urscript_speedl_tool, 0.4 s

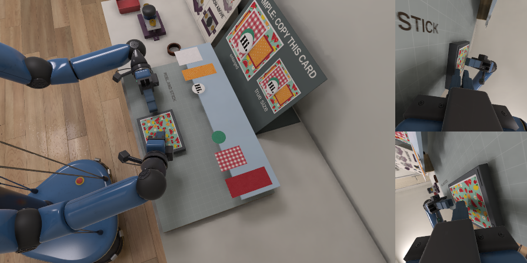R -99 708 332, -1 53 85, 1 85 -53, 0. L -133 710 437, 32 26 -91, 8 -97 -25, 8. Base. Camera 1630, 3 90 44, 100 -3 0

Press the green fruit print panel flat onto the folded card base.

speedl(in_tool([-0.007, 0.009, 0.036, 0.00, 0.00, 0.00]), a=5) # right
rq_move(255) # right
speedl(in_tool([0.000, 0.000, 0.000, 0.00, 0.00, 0.00]), a=5) # left
rq_move(231) # left
set_base([0.000, 0.000, 0.000])
